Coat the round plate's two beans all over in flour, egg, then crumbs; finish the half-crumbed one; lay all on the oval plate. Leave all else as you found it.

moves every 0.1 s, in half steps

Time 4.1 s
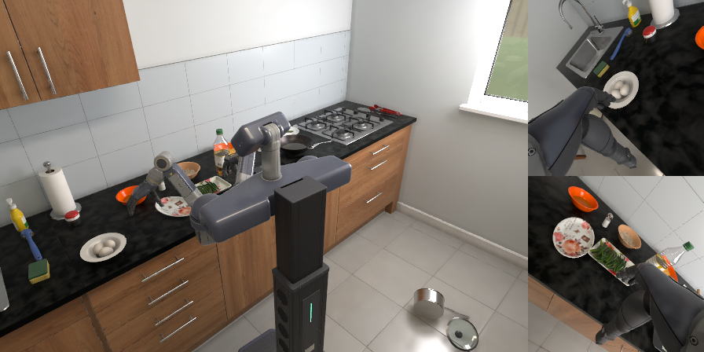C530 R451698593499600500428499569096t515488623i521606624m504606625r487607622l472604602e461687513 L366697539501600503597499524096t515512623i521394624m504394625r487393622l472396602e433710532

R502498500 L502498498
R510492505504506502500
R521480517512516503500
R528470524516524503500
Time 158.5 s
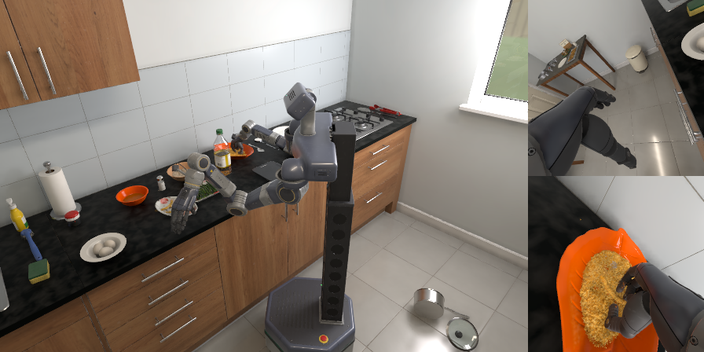C530 R442740746500600500429500571012t517528607i517566608m507543574r490541566l479539559e530709695 L410697514498600502548499588096t515512623i521394624m504394625r487393622l472396602e460710557

hold
hold
R494500504500508500500
R488504509500516500500
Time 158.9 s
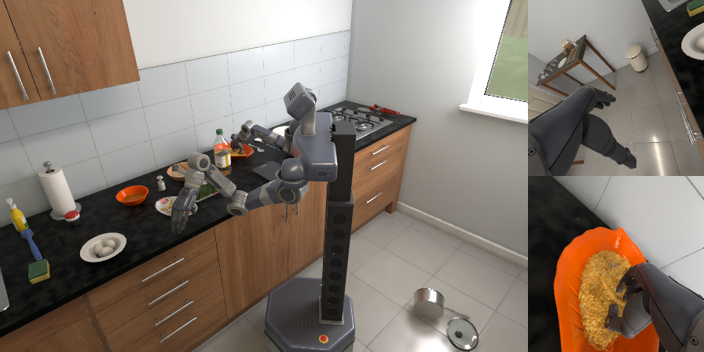C530 R441740747500600499432500574012t517528607i517566608m507543574r490541566l479539559e529709695 L411697514498600502548499588096t515512623i521394624m504394625r487393622l472396602e460710557

R490508507502514500500
R496514504502508500500
R498516500500504500500
R502514500
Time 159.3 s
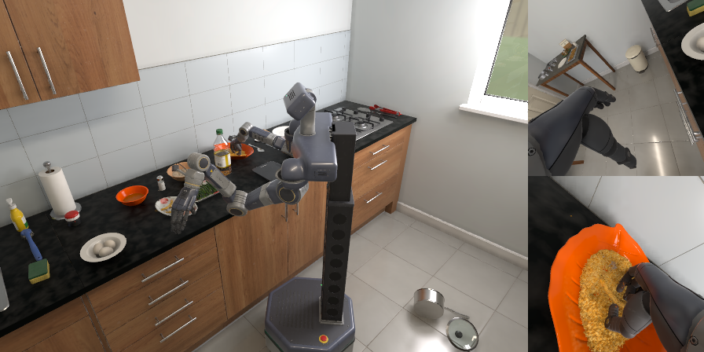C530 R440743748500600500437500577012t517528607i517566608m507543574r490541566l479539559e526709695 L410697514498600502548499588096t515512623i521394624m504394625r487393622l472396602e460710557

R502508498
hold
R502498498
hold
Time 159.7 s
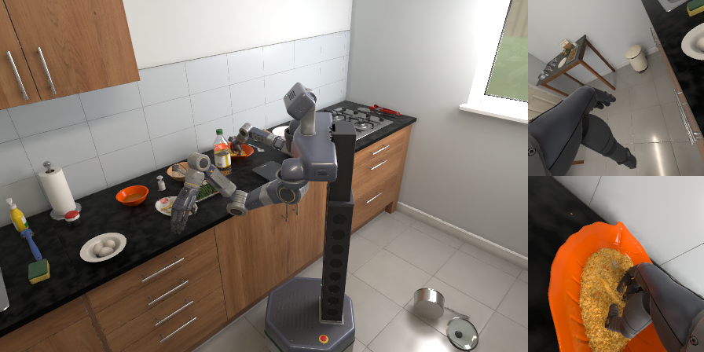C530 R440744748500600500437500577012t517528607i517566608m507543574r490541566l479539559e526710695 L410697514498600502548499588096t515512623i521394624m504394625r487393622l472396602e460710557

hold
hold
hold
hold
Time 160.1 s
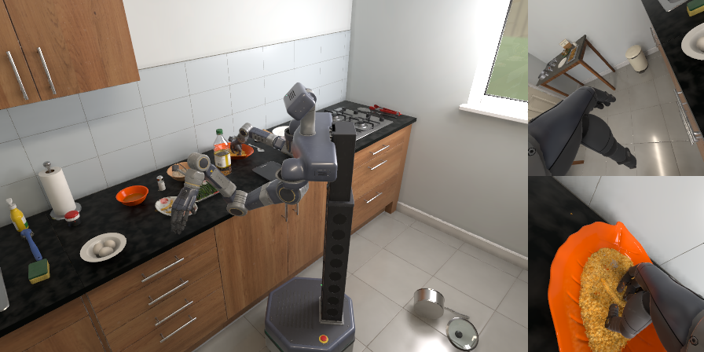C530 R440744748500600500437500577012t517528607i517566608m507543574r490541566l479539559e526710695 L410697514498600502548499588096t515512623i521394624m504394625r487393622l472396602e460710557

hold
hold
hold
hold
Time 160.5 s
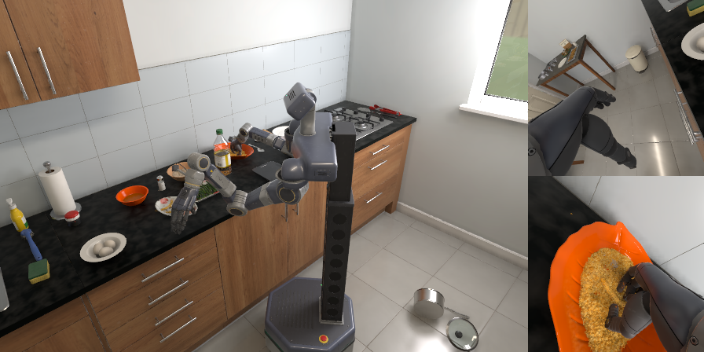C530 R440744748500600500437500577012t517528607i517566608m507543574r490541566l479539559e526710695 L410697514498600502548499588096t515512623i521394624m504394625r487393622l472396602e460710557

hold
hold
hold
hold
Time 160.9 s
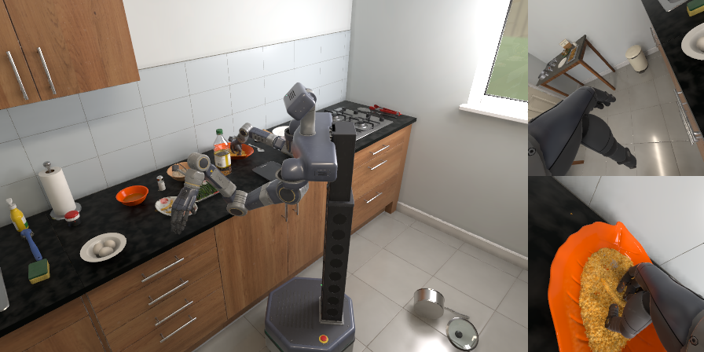C530 R440744748500600500437500577012t517528607i517566608m507543574r490541566l479539559e526710695 L410697514498600502548499588096t515512623i521394624m504394625r487393622l472396602e460710557

hold
hold
hold
hold
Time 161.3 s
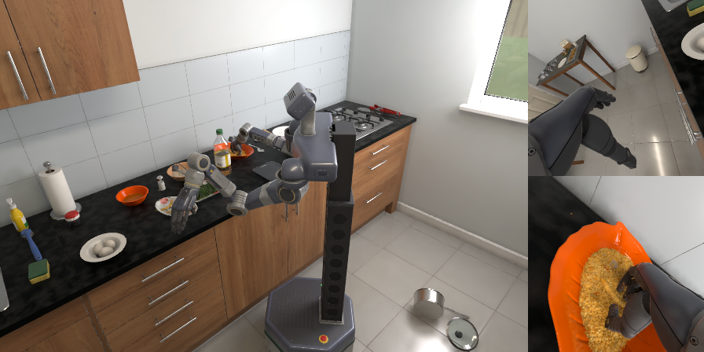C530 R440744748500600500437500577012t517528607i517566608m507543574r490541566l479539559e526710695 L410697514498600502548499588096t515512623i521394624m504394625r487393622l472396602e460710557

hold
hold
hold
hold
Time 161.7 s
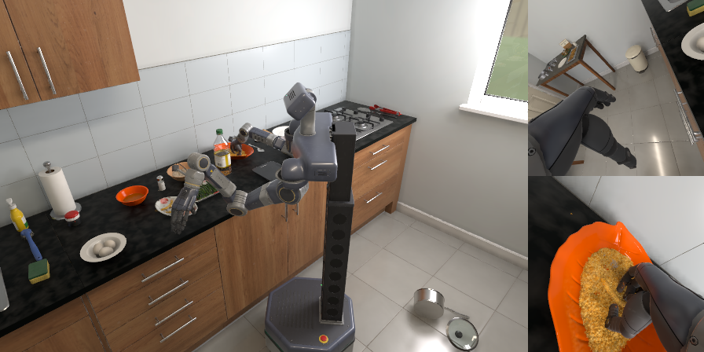C530 R440744748500600500437500577012t517528607i517566608m507543574r490541566l479539559e526710695 L410697514498600502548499588096t515512623i521394624m504394625r487393622l472396602e460710557

hold
hold
hold
hold
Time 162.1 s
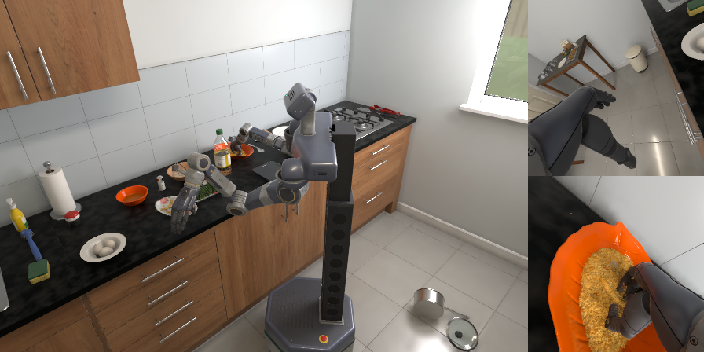C530 R440744748500600500437500577012t517528607i517566608m507543574r490541566l479539559e526710695 L410697514498600502548499588096t515512623i521394624m504394625r487393622l472396602e460710557

hold
hold
hold
hold
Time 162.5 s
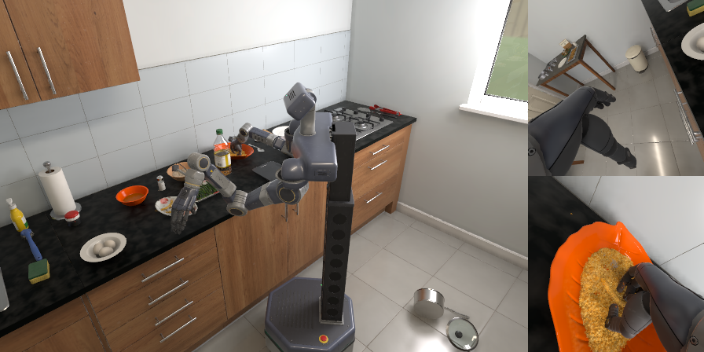C530 R440744748500600500437500577012t517528607i517566608m507543574r490541566l479539559e526710695 L410697514498600502548499588096t515512623i521394624m504394625r487393622l472396602e460710557

hold
hold
hold
hold
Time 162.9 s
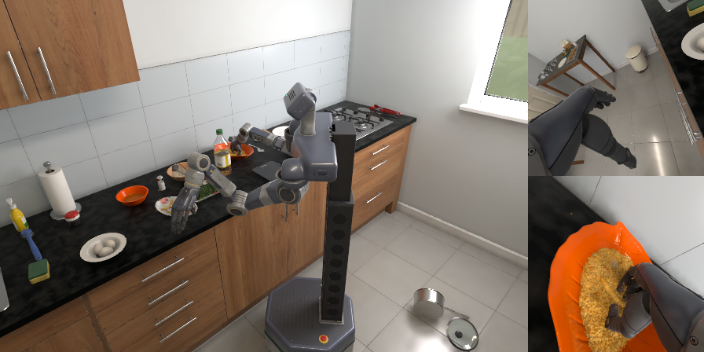C530 R440744748500600500437500577012t517528607i517566608m507543574r490541566l479539559e526710695 L410697514498600502548499588096t515512623i521394624m504394625r487393622l472396602e460710557

hold
hold
hold
hold
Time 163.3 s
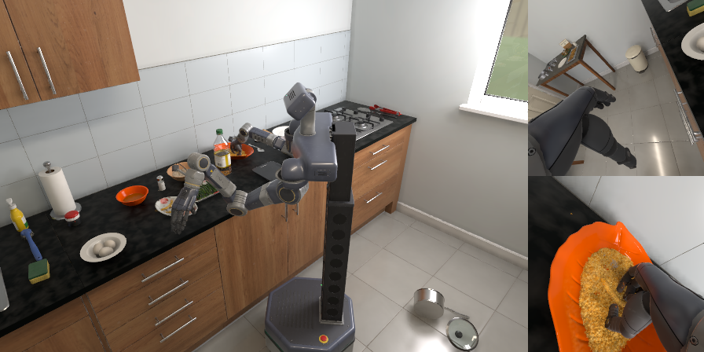C530 R440744748500600500437500577012t517528607i517566608m507543574r490541566l479539559e526710695 L410697514498600502548499588096t515512623i521394624m504394625r487393622l472396602e460710557

hold
hold
hold
hold
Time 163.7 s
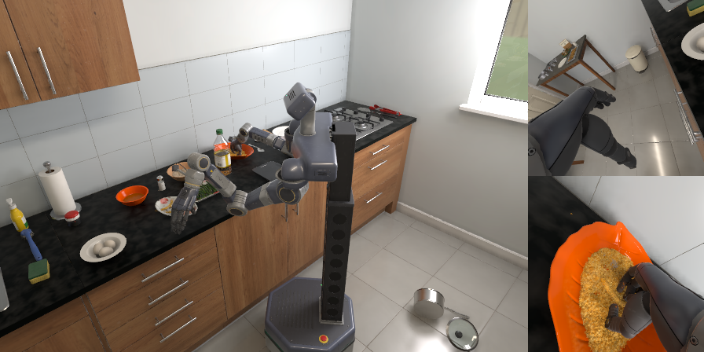C530 R440744748500600500437500577012t517528607i517566608m507543574r490541566l479539559e526710695 L410697514498600502548499588096t515512623i521394624m504394625r487393622l472396602e460710557

hold
hold
hold
hold
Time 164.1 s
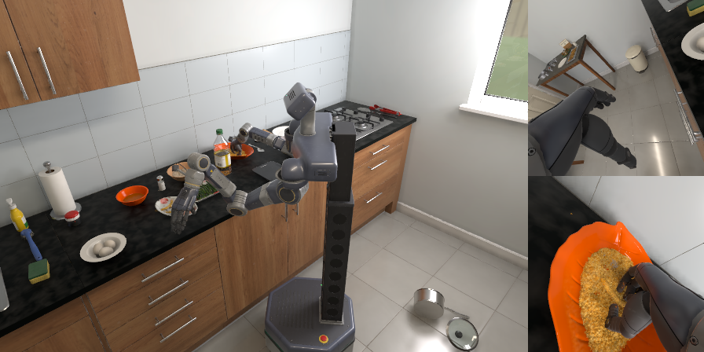C530 R440744748500600500437500577012t517528607i517566608m507543574r490541566l479539559e526710695 L410697514498600502548499588096t515512623i521394624m504394625r487393622l472396602e460710557

hold
hold
hold
hold
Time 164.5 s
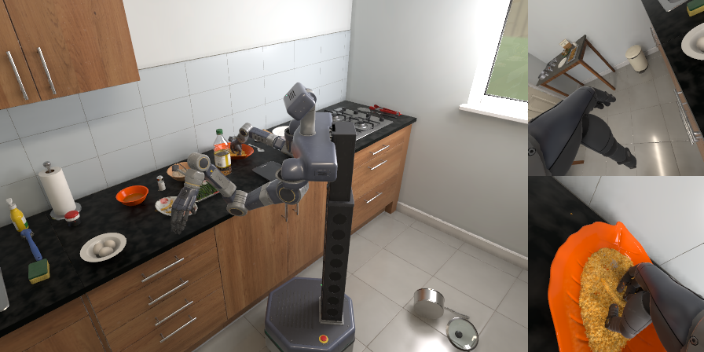C530 R440744748500600500437500577012t517528607i517566608m507543574r490541566l479539559e526710695 L410697514498600502548499588096t515512623i521394624m504394625r487393622l472396602e460710557

hold
hold
hold
hold
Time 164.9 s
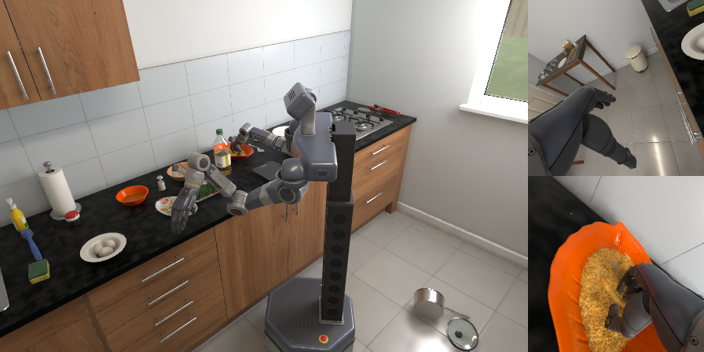C530 R440744748500600500437500577012t517528607i517566608m507543574r490541566l479539559e526710695 L410697514498600502548499588096t515512623i521394624m504394625r487393622l472396602e460710557

hold
hold
hold
hold
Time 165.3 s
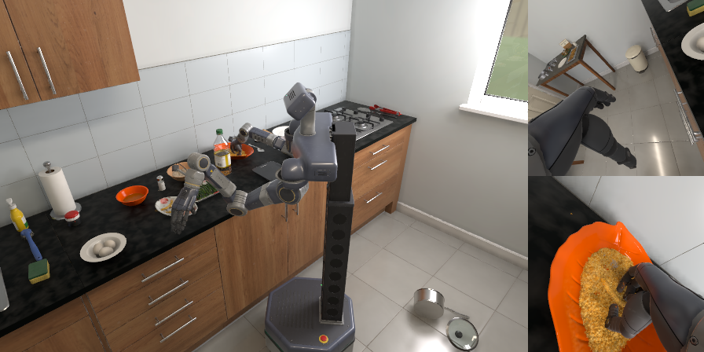C530 R440744748500600500437500577012t517528607i517566608m507543574r490541566l479539559e526710695 L410697514498600502548499588096t515512623i521394624m504394625r487393622l472396602e460710557

hold
hold
hold
hold
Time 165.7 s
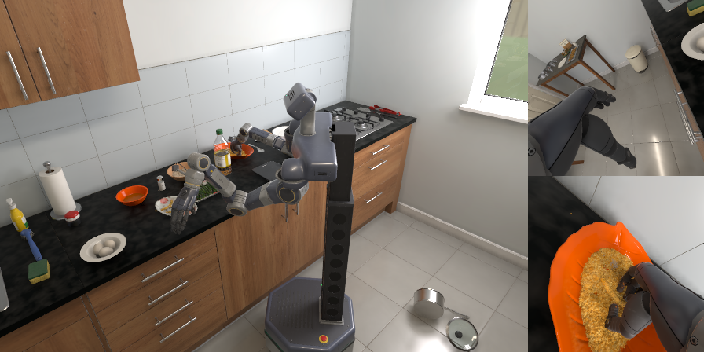C530 R440744748500600500437500577012t517528607i517566608m507543574r490541566l479539559e526710695 L410697514498600502548499588096t515512623i521394624m504394625r487393622l472396602e460710557

hold
hold
hold
hold
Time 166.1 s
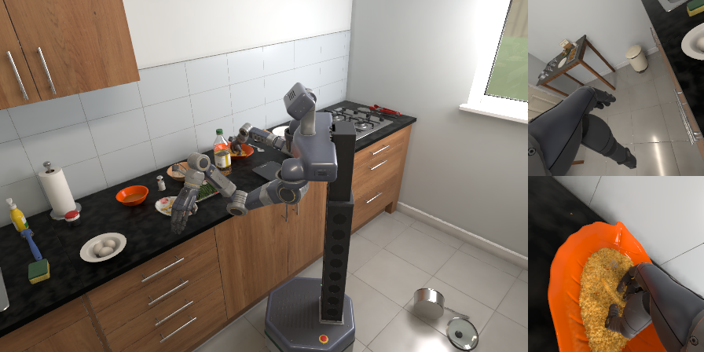C530 R440744748500600500437500577012t517528607i517566608m507543574r490541566l479539559e526710695 L410697514498600502548499588096t515512623i521394624m504394625r487393622l472396602e460710557

hold
hold
hold
Rt500505500i500495500
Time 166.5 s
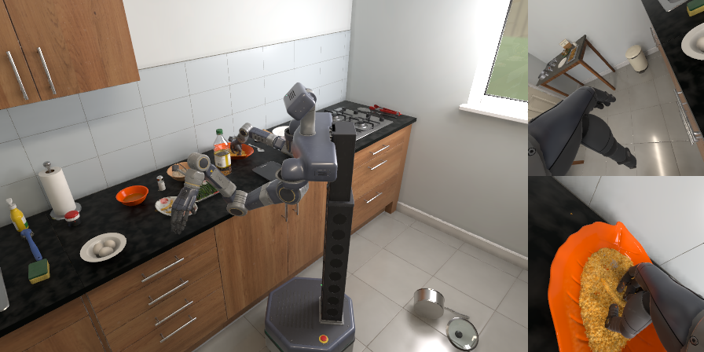C530 R440744748500600500437500577012t517528607i517566608m507543574r490541566l479539559e526710695 L410697514498600502548499588096t515512623i521394624m504394625r487393622l472396602e460710557

hold
hold
Ri500495500
Rt500501500i500495500
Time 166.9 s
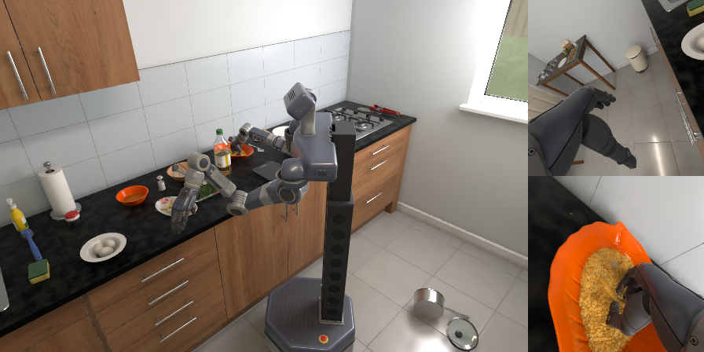C530 R440744748500600500437500577004t517533607i518560608m507543574r490541566l479539559e526710695 L410697514498600502548499588096t515512623i521394624m504394625r487393622l472396602e460710557

Rt500502500i500495500
Rt500503500i500495500
Rt500504500i500495500
Rt500499499i500499499
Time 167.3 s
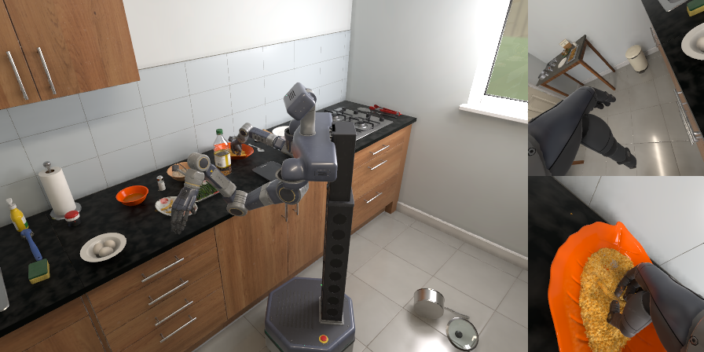C530 R440744748500600500437500577000t517534607i518556609m507543574r490541566l479539559e526710695 L410697514498600502548499588096t515512623i521394624m504394625r487393622l472396602e460710557

Rt501502498i501497498m500500499
R502498496t501505497i501495497m500500497r500500497l500500497
R503498490500494500500t501505498
R507498484500488500500m500500497r500500497
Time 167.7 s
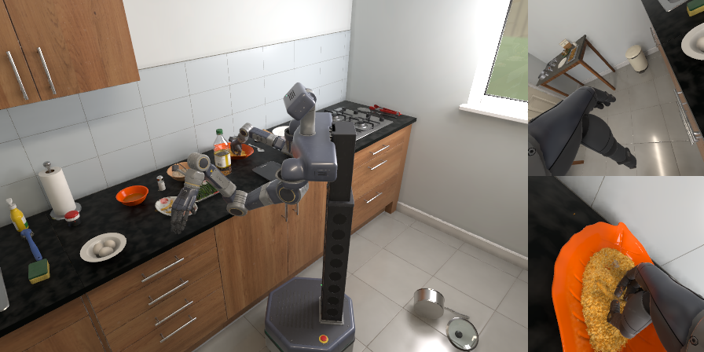C530 R440744747500600500434500575000t517534606i519554608m507543571r490541563l479539557e527710695 L410697514498600502548499588096t515512623i521394624m504394625r487393622l472396602e460710557

R509498479500486502500m500500497r500500497l501501497
R507498482500488502500m500500497
R500498492500492500500m500500497r500500497
R492498502m500500497r500500497l500500498
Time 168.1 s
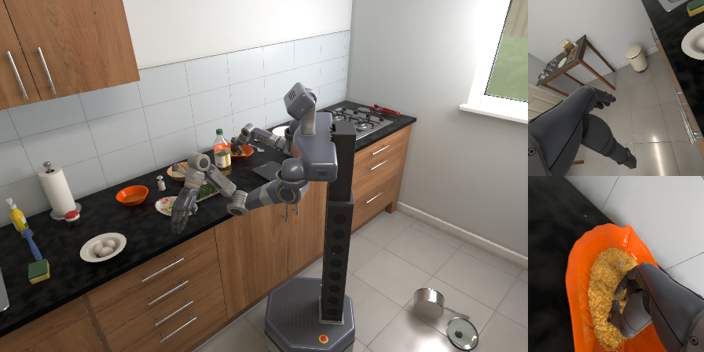C530 R441744745500600500429500570000t517535606i519554608m507543568r490541560l479540554e529712694 L411697514498600502548499588096t515512623i521394624m504394625r487393622l472396602e460710557

R485498511
R479498517m500500497r500501498l500501498
R477498517
R479498515
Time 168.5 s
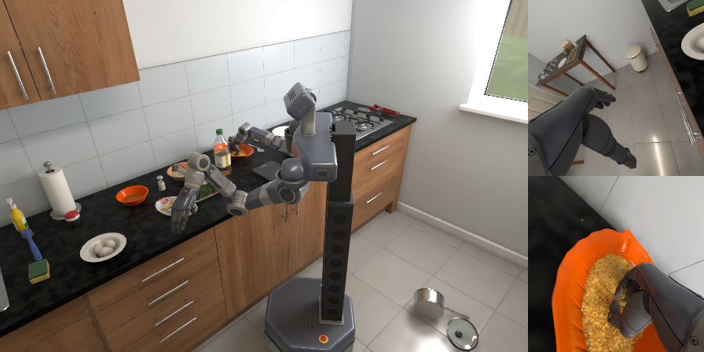C530 R436744748500600500429500570000t517535606i519554608m507544565r490541558l479541552e524709695 L410697514498600502548499588096t515512623i521394624m504394625r487393622l472396602e460710557

R485498511m500501499r499501499
R490494509
R496480504e492482508
R498460500
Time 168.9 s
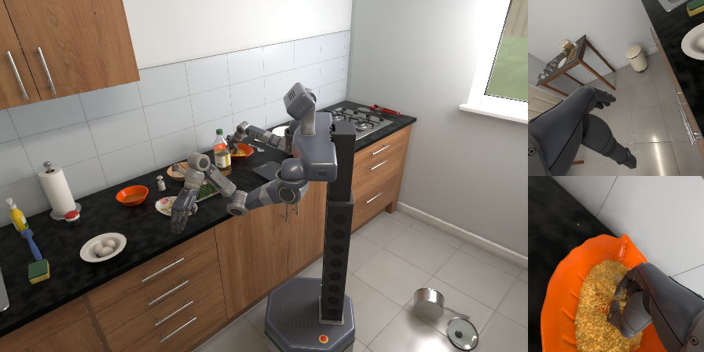C530 R433742750500600500429500570000t517535606i519554608m507544564r490542557l479541552e521706696 L410697514498600502548499588096t515512623i521394624m504394625r487393622l472396602e460710557

R498438504
R493420510
R485408519
R481404523
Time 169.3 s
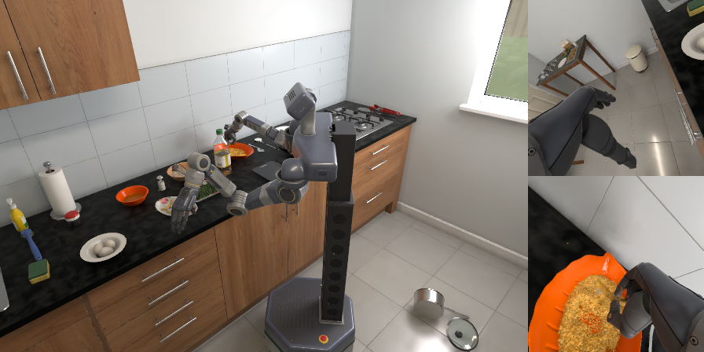C530 R431724754500600500429500570000t517535606i519554608m507544564r490542557l479541552e517697699 L411697514498600502548499588096t515512623i521394624m504394625r487393622l472396602e460710557

R477400517504500504500e465434512
R472398506508500506500e472438508
R469400484511498511500
R466402464515496515500
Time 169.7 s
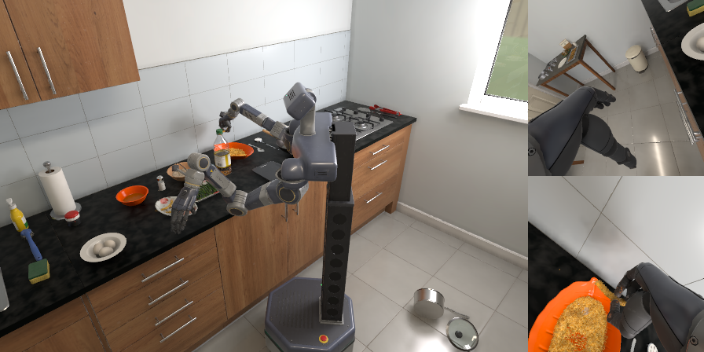C530 R424703754494600506428491569000t517535606i519554608m507544564r490542557l479541552e511685701 L410697514498600502548499588096t515512623i521394624m504394625r487393622l472396602e460710557

R467406456517496517500
R465408454517496517500
R463412450519496519500e492482500
R458418442519494521500e496484500
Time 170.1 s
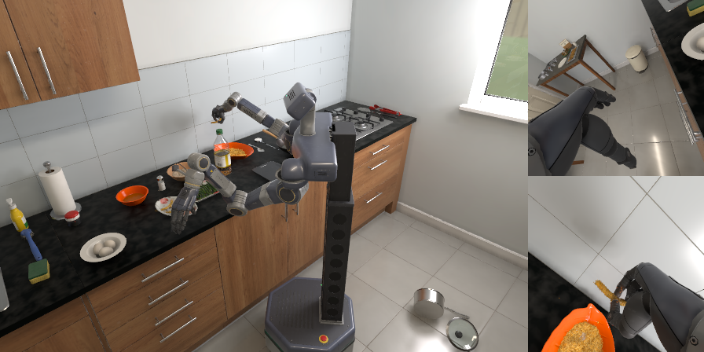C530 R415683744480596519429472564000t517535606i519554608m507544564r490542557l479541552e510681702 L410697514498600502548499588096t515512623i521394624m504394625r487393622l472396602e460710557

R456426437520494525500
R452434431520494527500
R450440427518492527500
R449446425516492525500
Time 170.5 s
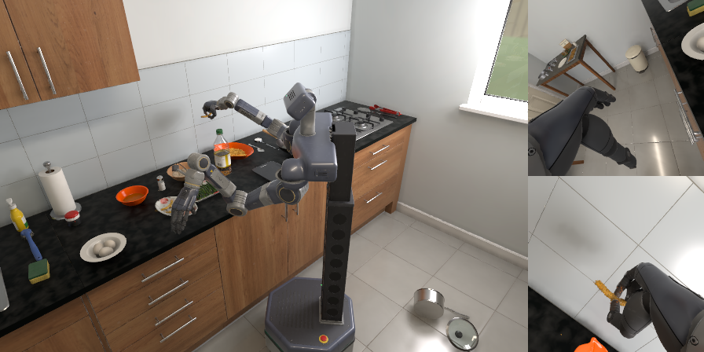C530 R403669730460587531433450555000t517535606i519554608m507544564r490542557l479541552e508681701 L410697514498600502548499588096t515512623i521394624m504394625r487393622l472396602e460710557

R449450423511492523500e467500488
R449456419507490522500e467494488
R449460415503490516500
R451466411501490512500
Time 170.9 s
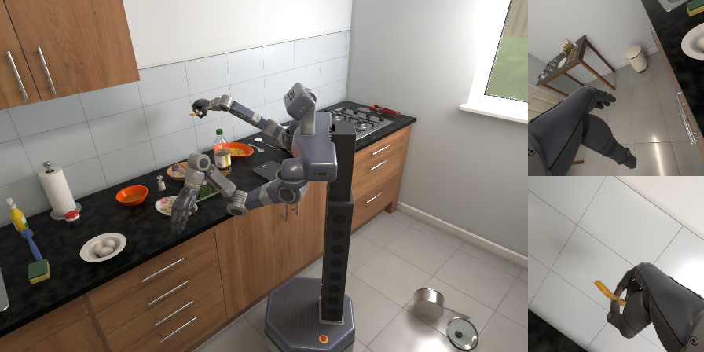C530 R391659712447579531438439548000t517535606i519554608m507544564r490542557l479541552e500680698 L411697514498600502548499588096t515512623i521394624m504394625r487393622l472396602e460710558

R452474407498490508500
R456482404496488504500e448484473
R462488402494488502500e456486475
R468496400494488502500e454492471
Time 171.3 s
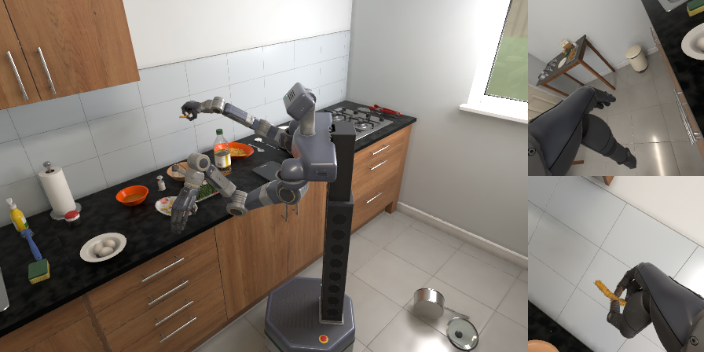C530 R381656691442578524436438545000t517535606i519554608m507544564r490542557l479541552e490678692 L410697514498600502548499588096t515512623i521394624m504394625r487393622l472396602e460710558

R474504397494490502500e458498470
R478514397494490502500e462506470
R484522397494488502500e468516472
R490530398492488502500e470518472
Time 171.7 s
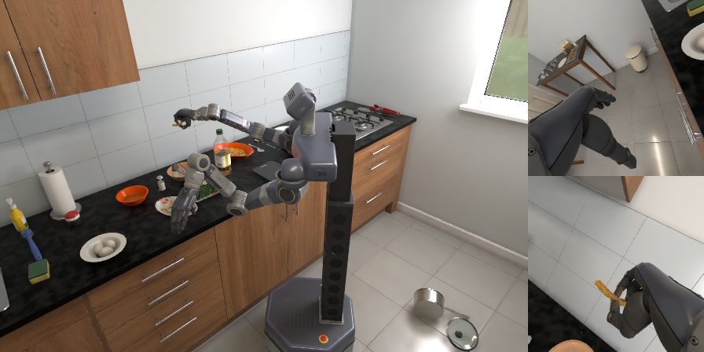C530 R376660668439578515433439542000t517535606i519554608m507544564r490542557l479541552e482679686 L410697513498600502548499588096t515512623i521394624m504394625r487393622l472396602e460710558

R496536402494490500500e474520473
R502542402494490498500e474522471
R504546404494490494500e474522469
R506550407493490490500e472518466
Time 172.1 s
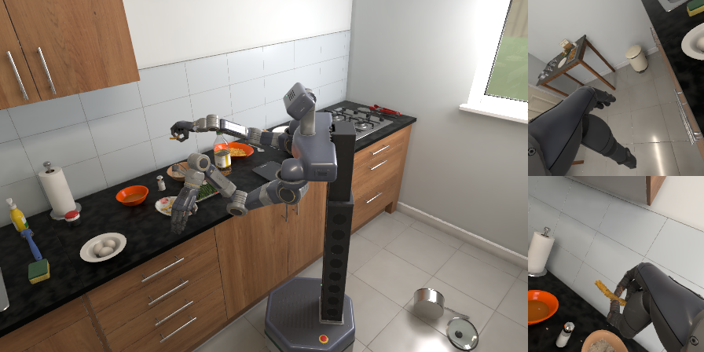C530 R375670647440580507428443540000t517535606i519554608m507544564r490542557l479541552e476684680 L410697513498600502548499588096t515512623i521394624m504394625r487393622l472396602e460710558

R509554411493492484500e474512467
R511556413493492480500e472508464
R511560415495492476500e472508460
R513564419496492474500e469506454
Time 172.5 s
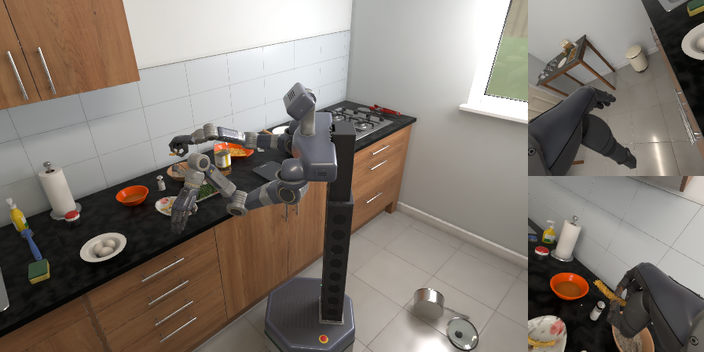C530 R378684628453588500418457538000t517535606i519554608m507544564r490542557l479541552e471686673 L410697513498600502548499588096t515512623i521394624m504394625r487393622l472396602e460710558

R513568423498492472500e471506454
R514572425498494470500e473506454
R512576431500494472500e477510453
R512580435500494474500e481516453
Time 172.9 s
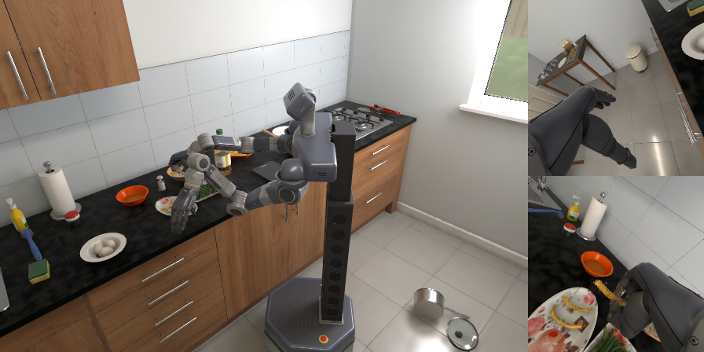C530 R381701612473596497409475534000t517535606i519554608m507544564r490542557l479541552e465688663 L410697513498600502548499588096t515512623i521394624m504394625r487393622l472396602e460710558

R513586441503496476500e485520455
R513590447503496476500e487524455
R511590449503496478500e489524455
R511592451503496480500e491524454
